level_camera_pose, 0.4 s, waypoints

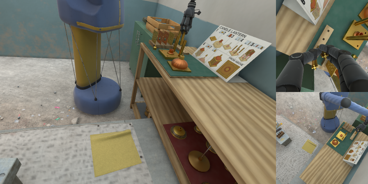R 439 227 1245, 1 97 -26, -74 -16 -65, 0, tips 0 -12 175, 15 0 173, -15 17 179. Camera 1191, 10 59 80, 99 -16 0
R610557561501597474426484435000t500500500i500500500m500500500

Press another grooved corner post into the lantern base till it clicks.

R608536560501597475426483435000t500517492i500495497m500479491
